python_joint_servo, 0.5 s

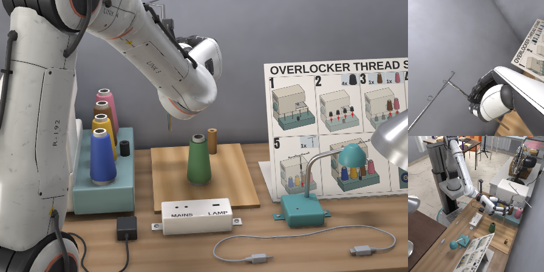R joints 14 13 120 -29 -49 126, 759 5 290, 63 76 -17, 77 -63 1, 10, tips 21 51 176, 34 82 178, 9 83 177, -14 60 79, -31 60 72. Torso joints 470. Base. Camera -580 -394 746, 88 21 -43, 23 -97 -1
arm.servo_j([0.247, 0.225, 2.090, -0.511, -0.863, 2.205])
arm.gripper.move(0.010)
arm.move_thumb(0.021, 0.051, 0.176)
arm.move_index(0.034, 0.082, 0.178)
arm.move_middle(0.009, 0.083, 0.177)
arm.move_ring(-0.014, 0.060, 0.079)
arm.move_little(-0.031, 0.060, 0.072)
torso.move(0.470)
base.move(0.000, 0.000, 0.000)

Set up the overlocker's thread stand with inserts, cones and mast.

arm.servo_j([0.326, 0.336, 1.926, -0.933, -1.185, 2.617])
arm.gripper.move(0.000)
arm.move_thumb(0.023, 0.068, 0.171)
arm.move_index(0.032, 0.074, 0.175)
arm.move_middle(0.008, 0.075, 0.174)
